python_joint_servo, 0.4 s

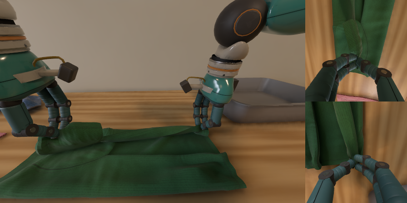R joints 82 60 -78 113 75 -76 73, 444 -168 50, 12 0 -99, 99 0 12, 0, tips 0 -10 146, 12 4 146, -12 3 148. L joints 83 69 -74 128 -101 80 -101, 384 185 97, 10 0 -99, -99 1 -10, 0, tips 0 7 146, 12 -5 146, -12 -5 147. Torso joints 467. Base. Head -3 27. Camera 199 -6 246, 89 -5 -45, -6 -100 0
right.servo_j([1.435, 1.041, -1.368, 1.973, 1.304, -1.326, 1.278])
right.gripper.move(0.000)
right.move_thumb(0.000, -0.010, 0.146)
right.move_index(0.012, 0.004, 0.146)
right.move_middle(-0.012, 0.003, 0.148)
left.servo_j([1.452, 1.196, -1.300, 2.239, -1.766, 1.398, -1.762])
left.gripper.move(0.000)
left.move_thumb(0.000, 0.007, 0.146)
left.move_index(0.012, -0.005, 0.146)
left.move_middle(-0.012, -0.005, 0.147)
torso.move(0.467)
base.move(0.000, 0.000, 0.000)
head.move(-0.060, 0.464)

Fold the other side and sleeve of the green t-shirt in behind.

right.servo_j([1.406, 1.041, -1.385, 2.017, 1.237, -1.310, 1.331])
right.move_thumb(0.000, 0.004, 0.139)
right.move_index(0.012, -0.005, 0.141)
right.move_middle(-0.012, -0.010, 0.142)
left.servo_j([1.376, 1.181, -1.379, 2.318, -1.927, 1.348, -1.659])
left.move_thumb(0.000, -0.008, 0.138)
left.move_index(0.012, 0.004, 0.142)
left.move_middle(-0.012, 0.008, 0.142)
